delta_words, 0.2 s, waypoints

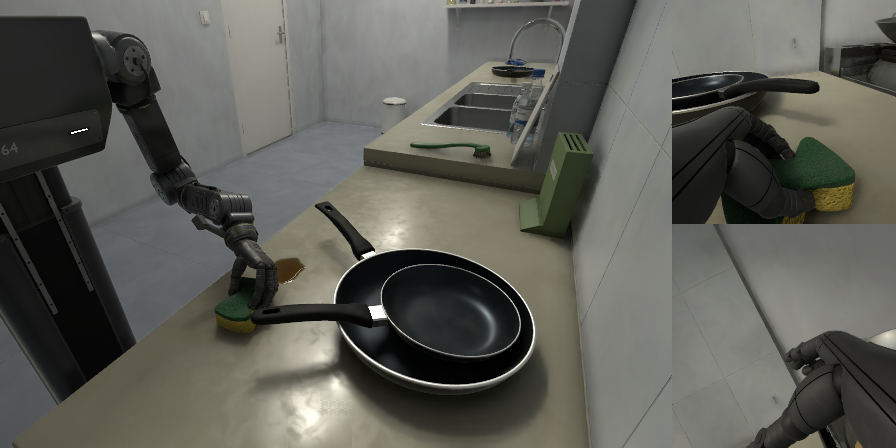R -353 148 208, 91 17 38, 42 -34 -84, 81, tips 13 -10 103, 18 89 104, 3 90 105, -11 90 102, -24 88 86. L -166 442 494, -15 75 -64, -89 19 42, 33, tips 15 -10 105, 17 -56 106, 3 -55 106, -11 -56 103, -24 -57 92. Camera 471, -1 50 87, 100 1 0

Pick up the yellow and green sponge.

R right 0 L up 2 away 2 ccw 1 close 13t498492499i500505498m500505499r500503499l501500500
